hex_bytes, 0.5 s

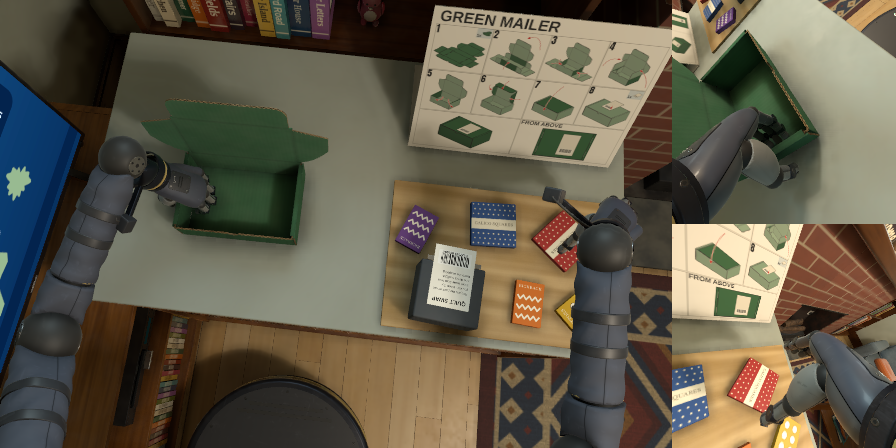R 447 925 221, 1 100 -1, 75 -1 66, 96, tips 15 -12 123, 21 104 125, 4 106 126, -12 107 121, -28 104 102. L -304 1022 289, -29 96 4, -95 -29 9, 37, tips 15 -21 124, 21 -73 125, 4 -73 125, -12 -73 122, -27 -72 110. Base. Camera 1214, 0 97 24, 100 0 0

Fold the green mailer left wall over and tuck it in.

8008008008008008000008008008008008008008008008008008008008008008007FD8387488AB8157E79B78008008008008008008008008008008008007FE7F17FD800800800
